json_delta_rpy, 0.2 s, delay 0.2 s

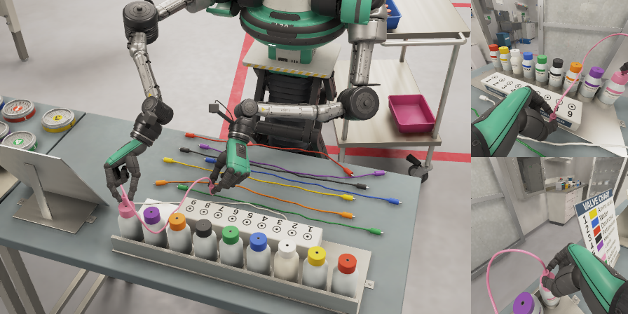R 725 -214 166, 57 32 -75, 49 -87 1, 2, tips 16 35 124, 16 59 125, 7 45 63, -10 43 56, -22 42 51. L 552 -58 85, 41 -48 -77, -77 -64 0, 3, tips 15 -33 124, 16 -58 125, 6 -45 63, -10 -43 56, -22 -42 51. Base. Camera 1528 374 1072, -72 -27 -64, -33 94 -3

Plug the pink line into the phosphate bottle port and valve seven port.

{"right": {"position": {"x": 1.0, "y": 0.5, "z": -1.1}, "grip": 0.00}, "left": {"grip": 0.00}}
